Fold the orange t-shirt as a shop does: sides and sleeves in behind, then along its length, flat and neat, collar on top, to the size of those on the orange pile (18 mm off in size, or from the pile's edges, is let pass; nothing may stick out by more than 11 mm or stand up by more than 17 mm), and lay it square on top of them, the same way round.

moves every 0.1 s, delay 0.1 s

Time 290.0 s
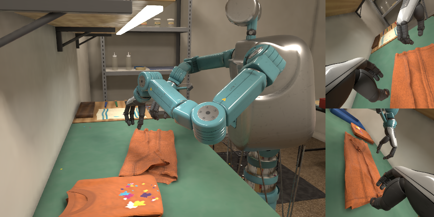C514 R504586544493600494425490434036t515521624i521572625m504572625e550533631 L477581501495600506562508422036t515479624i521427625m504427625e535557422

R508501501501493499500 L496500527499507499500
R507501500501493499500 L496501526499506500500
R507501500501493499500 L497503526499506500500
R506501500501493499500 L498504525500506500500
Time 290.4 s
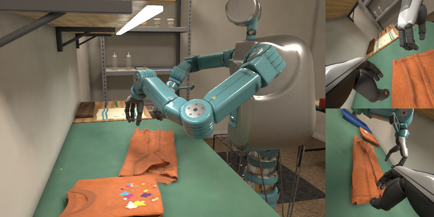C514 R507587544495600495432493427036t515522624i521572625m504572625e551531633 L475582513497600505554506416036t515479624i521427625m504427625e529557433

R506502501501493499500 L499504524500505500500
R505503501501493499500 L499505523499505500500
R504503500501494500500 L500506523499505500500
R504503500501494500500 L500506522500505500500
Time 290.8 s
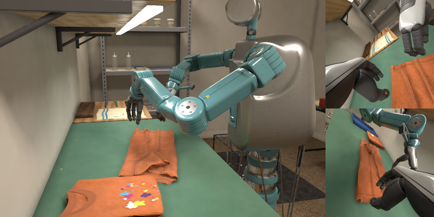C514 R510588544496600496440495420036t515522624i521572625m504572625e551530633 L475584523498600504547504412036t515479624i521427625m504427625e525557442

R504502500500494499500 L500506521500505500500
R503503500500494499500 L500507520499505500500
R502503501501495499500 L501507520499504500500
R502503500501495500500 L501506519500504500500
